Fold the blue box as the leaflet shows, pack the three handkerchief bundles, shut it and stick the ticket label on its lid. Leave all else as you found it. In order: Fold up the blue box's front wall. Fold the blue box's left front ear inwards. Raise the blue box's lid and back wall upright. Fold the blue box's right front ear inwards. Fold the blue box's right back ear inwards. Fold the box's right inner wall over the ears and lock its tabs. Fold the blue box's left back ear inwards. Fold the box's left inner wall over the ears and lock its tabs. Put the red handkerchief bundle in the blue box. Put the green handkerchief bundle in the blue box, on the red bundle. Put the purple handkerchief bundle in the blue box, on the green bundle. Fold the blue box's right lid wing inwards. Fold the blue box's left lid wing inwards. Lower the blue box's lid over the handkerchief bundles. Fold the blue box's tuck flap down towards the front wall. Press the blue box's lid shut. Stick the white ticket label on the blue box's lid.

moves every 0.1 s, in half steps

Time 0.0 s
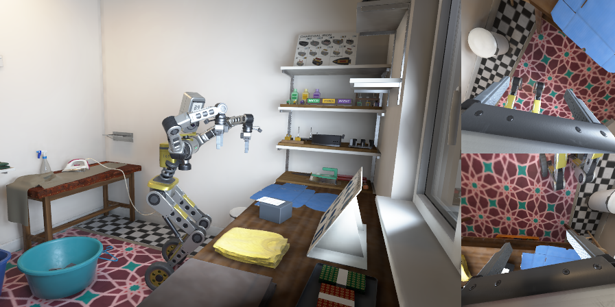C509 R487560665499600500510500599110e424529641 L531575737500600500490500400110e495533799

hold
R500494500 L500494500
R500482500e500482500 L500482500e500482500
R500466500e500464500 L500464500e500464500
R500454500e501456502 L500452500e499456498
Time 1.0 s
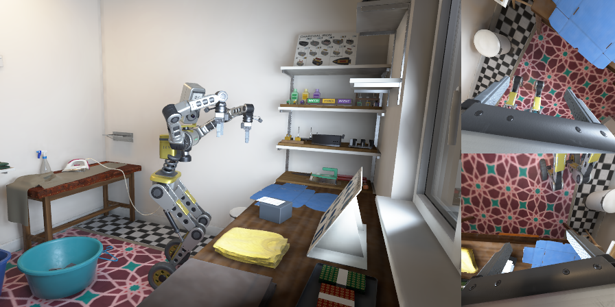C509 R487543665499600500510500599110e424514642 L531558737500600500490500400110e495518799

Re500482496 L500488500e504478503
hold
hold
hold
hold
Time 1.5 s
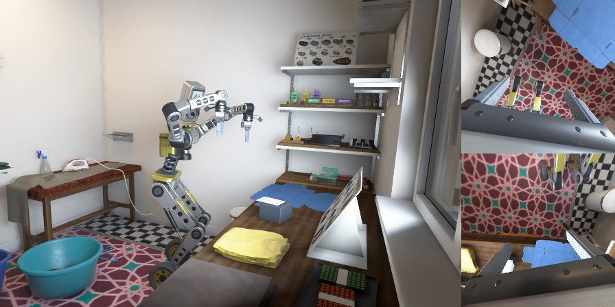C509 R487542665499600500510500599110e424511641 L531557738500600500490500400110e495515799

B500500499
B500500494
B500500486
B500500476
R499500498 L499500498 B500500466
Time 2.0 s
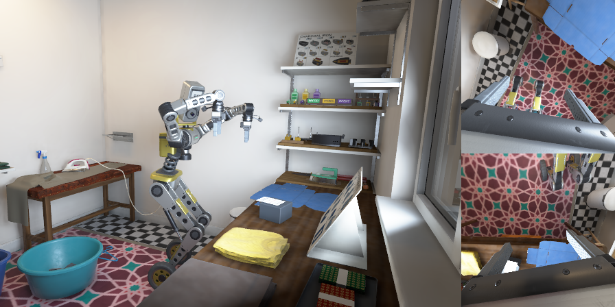C509 R482542661499600500516500599110e419511641 L529557731500600500485500401110e497515796

B500500457
R497500499 L499500498 B500500449
B500500442
L499500498 B500500435
B500500430
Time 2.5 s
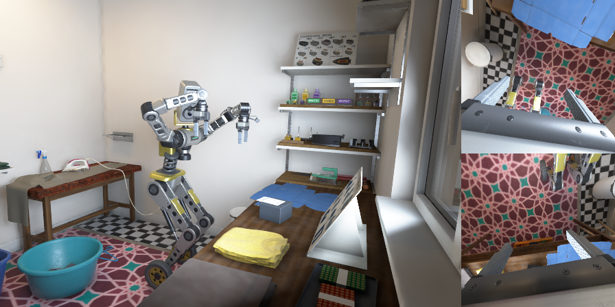C509 R459542649499600500537500593110e394512642 L521557706500600500463500407110e503515778

B500500427
B500500424
B500500422
B500500422
B500500423
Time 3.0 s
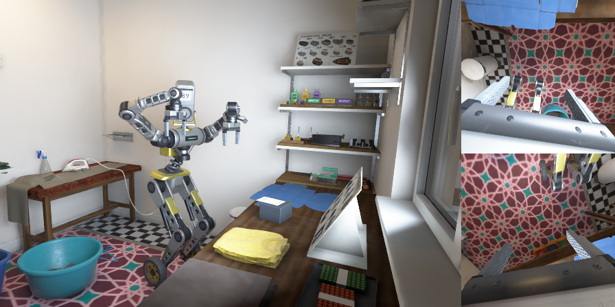C509 R425542641500600500563500578110e362512654 L501557678500600500437500422110e505515751

B500500424
B500500428
B500500433
B500500438
B500500444
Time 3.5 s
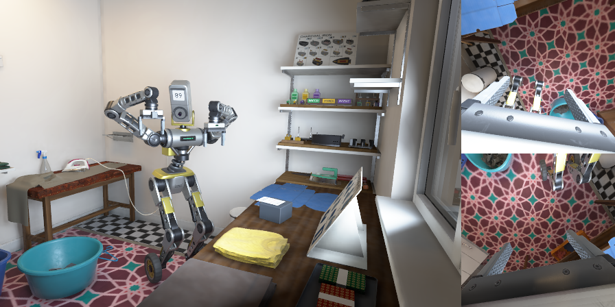C509 R394542643500600500581500558110e336512672 L477557658500600500419500441110e500515727

B500500452
B500500461
B500500469
L503500501 B500500478
R502500499 B500500488
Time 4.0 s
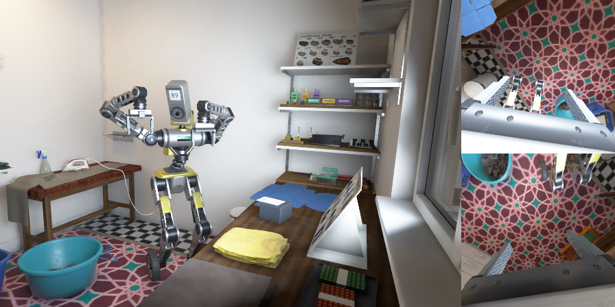C509 R380542647500600500588500548110e325512684 L464557652500600500412500452110e495515716

L503500501 B502500497
B509500501
R502500499 B520500501
B531500500
B541500499
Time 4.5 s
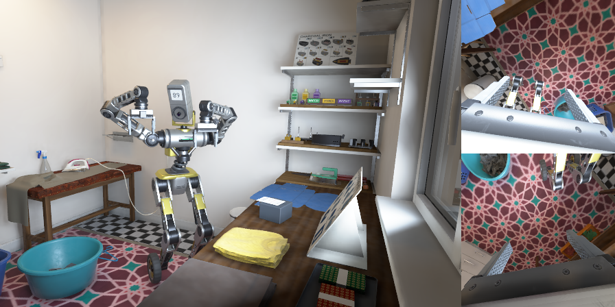C509 R385542638500600500588500548110e328511678 L470557643500600500412500452110e499515709

B549500499
B555500499
B560500500
B563500500
B564500500
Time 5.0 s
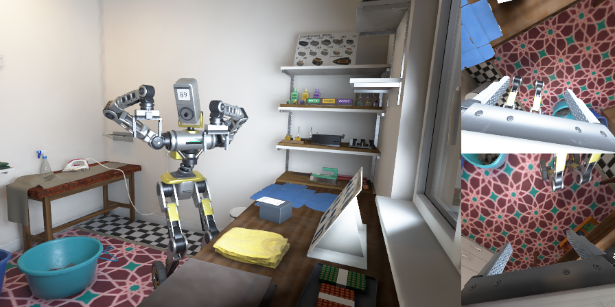C509 R401542609500600500588500548110e343511651 L485557614500600500412500452110e514515681

B564500499
B562500499
B557500500
B551500500
B543500500
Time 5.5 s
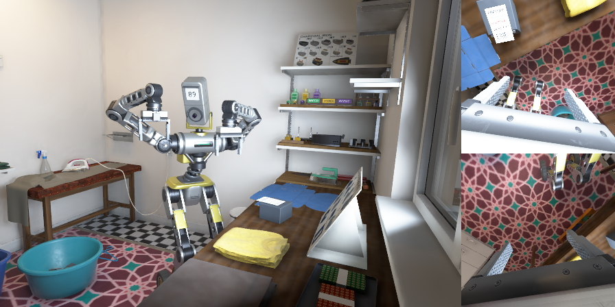C509 R416542581500600501588500548110e359511622 L500557586500600500412500452110e530515652

B534500500
B524500500
B514500499
B504500501
B500500509
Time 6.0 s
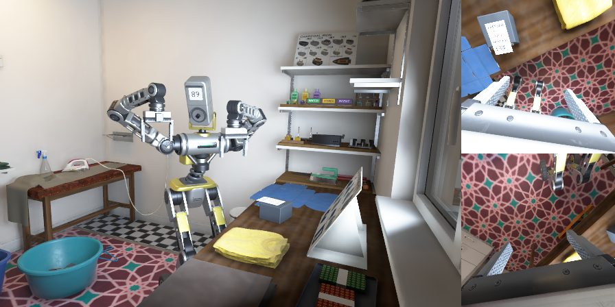C509 R421542573500600501588500548110e365511611 L505557578500600500412500452110e536515641

B499500522
B500500534
R504500498 B501500545
L503500501 B501500555
B500500563
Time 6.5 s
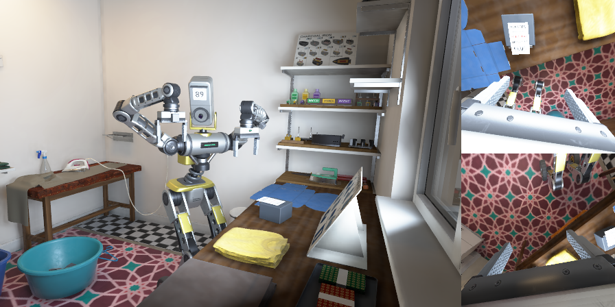C509 R440542568500600501579500562110e376511599 L522557587500600500422500438110e541515654

B500500568
B500500572
B500500574
L501500502 B500500573
B500500570
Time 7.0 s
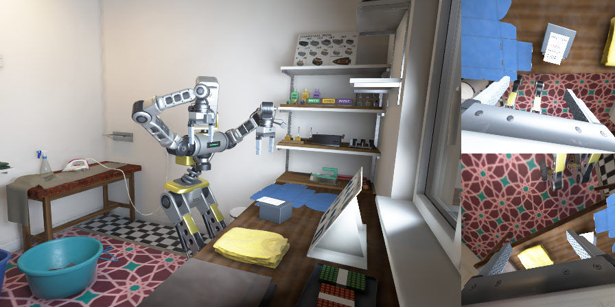C509 R472542568499600500559500581110e403511580 L546557610500600500442500419110e546515678

R500500500 B500500566
B500500559
B500500550
L499500498 B500500540
B500500528
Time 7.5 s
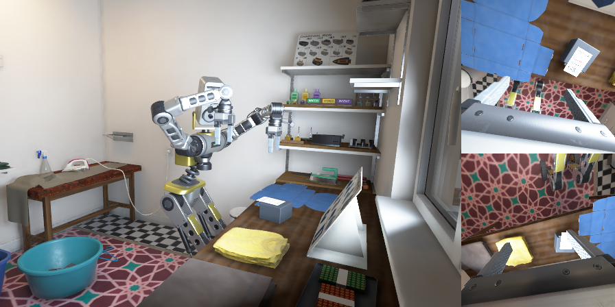C509 R495542574499600500541500591110e426511571 L559557629500600500459500409110e545515698

R497500499 L499500498 B500500516
L498500496
hold
hold
hold
hold
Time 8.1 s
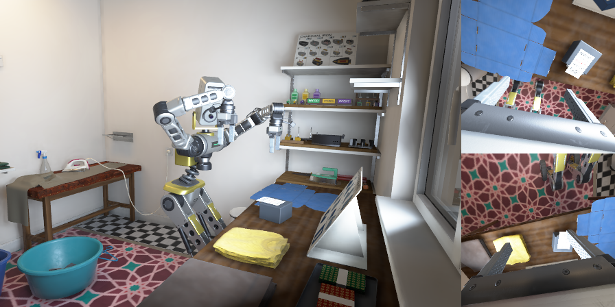C509 R496542575499600500540500592110e429511570 L560557630500600500461500408110e545515699

L502500499
L507500496498504496500
L515502494495508491500
L523502492492512489500
L533500489490518485500
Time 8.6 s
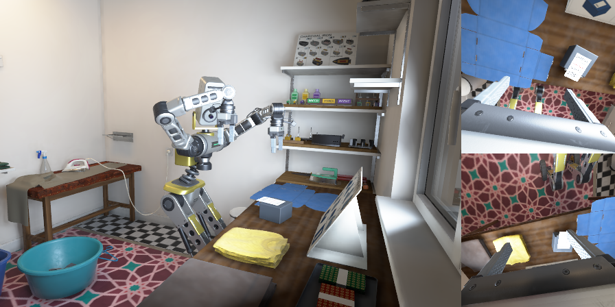C509 R496542574499600500540500592110e429511570 L563558629505600496456499410110e545515700

L542498485489524479500
L548496479488528473500
L554490478487534466500
L559484476487538462500
L562476472487544455500
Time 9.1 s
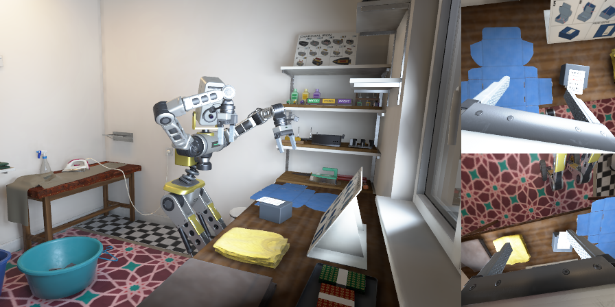C509 R496542575499600500540500592110e429511570 L579555623532592477429508430110e547516704

L566466470491550448500
L564456467493554440500
L558446465497558434500
L548436463500560428500e514508531
L540426463502562422500e517510532
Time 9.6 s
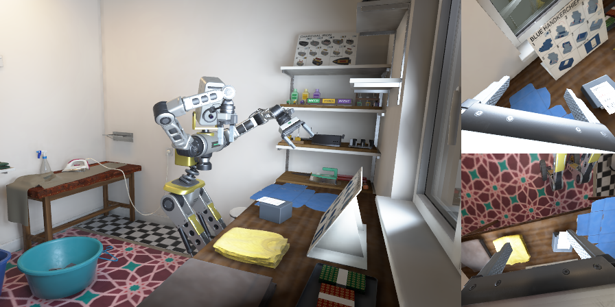C509 R496542574499600500540500592110e429511570 L594540613560560448422556474110e550516711

L527420465504560417500e516508535
L513418468506558413500e515510533
L499420471507556410500e515514533
L488424477507550410500e515516533
L478436484505546411500
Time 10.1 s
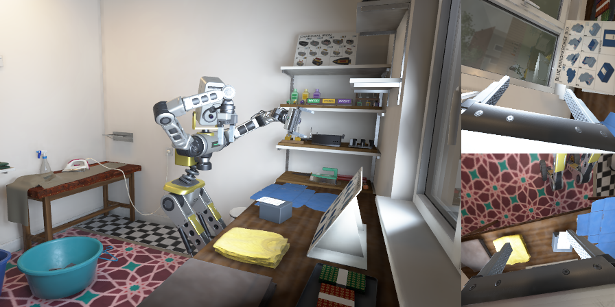C509 R496542575499600500540500592110e429511570 L595518605555513418488599507110e554519721

L473452492505544416500
L470470500506542420500
L470488507506538425500
L472512515510536429500
L473536521516536435500
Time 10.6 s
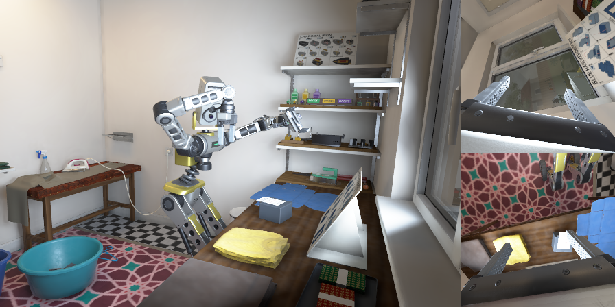C509 R496542574499600500540500592110e429511570 L587515607520492402561579506110e558527729

L475556526520534440500e511532530
L480578531524532442500e512536527
L488598538530530446500e509534527
L493608547534530448500e508532528
L501618554538528453500e505530527
